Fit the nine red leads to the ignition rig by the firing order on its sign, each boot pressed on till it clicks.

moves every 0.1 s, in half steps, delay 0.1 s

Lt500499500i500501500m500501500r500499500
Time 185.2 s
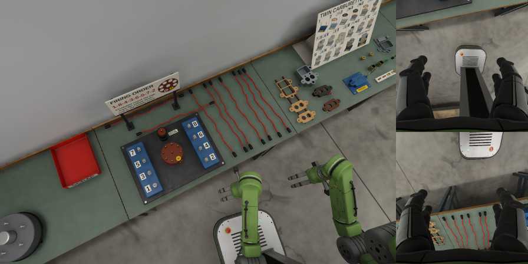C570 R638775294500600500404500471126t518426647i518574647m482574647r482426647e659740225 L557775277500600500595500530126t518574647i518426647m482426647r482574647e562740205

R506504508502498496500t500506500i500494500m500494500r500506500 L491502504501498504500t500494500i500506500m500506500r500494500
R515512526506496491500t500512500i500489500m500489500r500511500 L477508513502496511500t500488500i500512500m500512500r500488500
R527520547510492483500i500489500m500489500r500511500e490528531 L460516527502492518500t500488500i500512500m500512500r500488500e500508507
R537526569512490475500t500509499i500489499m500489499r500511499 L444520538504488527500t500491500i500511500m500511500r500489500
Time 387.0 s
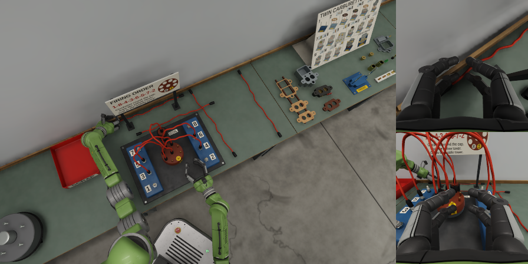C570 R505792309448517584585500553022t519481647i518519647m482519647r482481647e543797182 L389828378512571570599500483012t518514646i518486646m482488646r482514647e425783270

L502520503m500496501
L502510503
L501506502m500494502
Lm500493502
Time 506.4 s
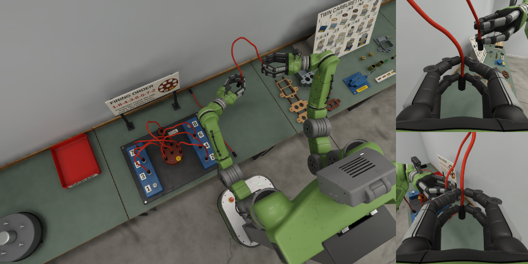C570 R583731411404528509509500600003t519492648i518511648m482512646r482488646e653766350 L558741398561508579579501439002t519508647i518491648m482489645r482511646e551783295

R448544463499500506500 L468442420497502499500
R445546465501498504500 L458462420497494499500
R441546467501496504500 L447484418498486501500
R438544470501494504500 L438500416498480501500
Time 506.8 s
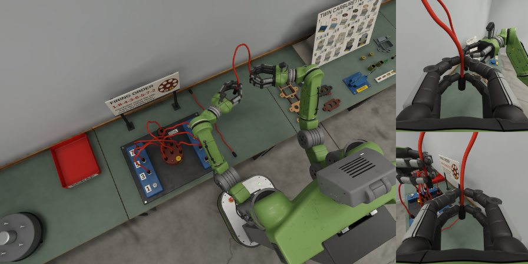C570 R571741403403524509510501600003t519492648i518511648m482512646r482488646e649776341 L550729381561509579579500439002t519508647i518491648m482489645r482511646e547778290

R438544472499494506500 L434510417497476499500
R438544472499494506500 L432516418497472499500
R436546473501494504500 L431516416498472501500
R436546473501494504500 L429516417498472501500
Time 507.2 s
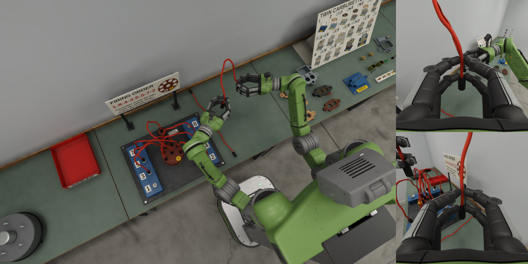C570 R557751397402520505505501600003t519492648i518511648m482512646r482488646e645782336 L535731364545511589589499455002t519508647i518491648m482489645r482511646e547783277

R438546472501494504500 L429518417498472501500
R438546472501494504500 L429518417497472499500
R436546473501494504500 L430518419497472499500
R437546475501494504500t500517492i500477489m500483492r500517492 L430518419498472501500
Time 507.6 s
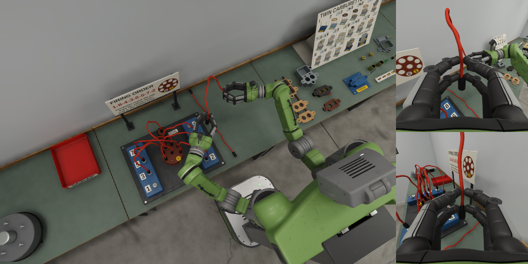C570 R542761391401517500500501600003t519492648i518511648m482512646r482488646e641787334 L519735346524512596597499476002t519508647i518491648m482489645r482511646e550786267

R439546474502494506500t500519490i500474487m500480490r500520490 L431518416497470502500
R439546474499494506500t500521489i500471485m500477489r500523489 L432518418497470502500
R439544474499494506500t500523487i500469482m500474486r500526486 L430518419498472501500
R438544472501494504500t500525486i500466480m500471484r500528485 L430518419497472499500
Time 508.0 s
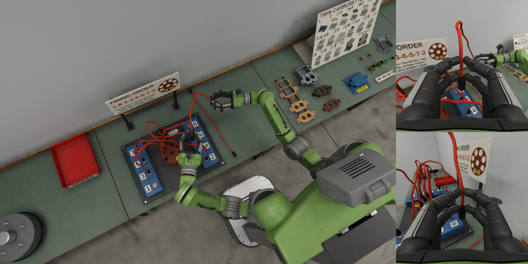C570 R528772386401513495495501600003t519492648i518511648m482512646r482488646e636790333 L502739328503514599600499498002t519508647i518491648m482489645r482511646e552788260

R438544472501496504500t500526485i500465479m500470483r500529484 L430518419497470499500
R440544476501496504500 L434520424498470501500
R448540477501496504500 L442524436498476501500
R459532479501496504500 L454532454498482501500
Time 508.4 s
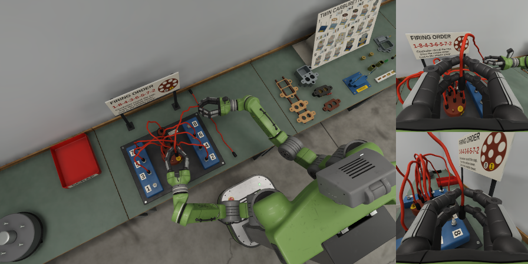C570 R513782380401510491491500600002t519492648i518511648m482511646r482489645e630791333 L486744311481516597598500519002t519509647i518491648m482489645r482511646e552789255

R472526483 L471540476498488501500
R481520486500498500500t500520489i500472485m500478489r500522489 L486548493
R489514488t500514493i500481491m500487494r500513494 L496554508500500500500
R494510487 L502562518500504500500
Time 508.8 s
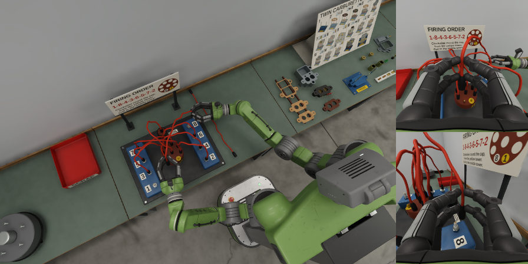C570 R505789376401508489488500599002t519492648i518511648m482511646r482489646e626792333 L478753305473517595596500528002t519509647i518491648m482489645r482511646e554792254

R495508489m500486494 L505562521500504500500
R495510489500498500500 L505562521500504500500
R496510491 L505560521500506500500
R496510491 L506560523500506500500
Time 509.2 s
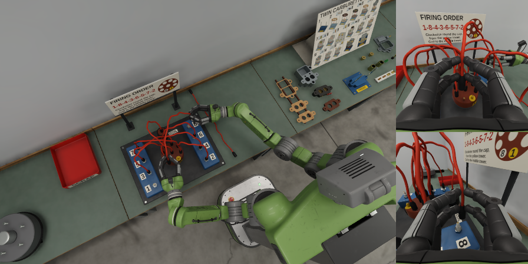C570 R503791374401508488488500599003t519492648i518511648m482512646r482488646e625792333 L478767309475517595597500525002t519508647i518491648m482489645r482511646e559797255

R495508489 L503562522500506500500
R495508489 L505560521
R496508491 L505552518500504500500
R497506492500498500500 L503544515500504500500
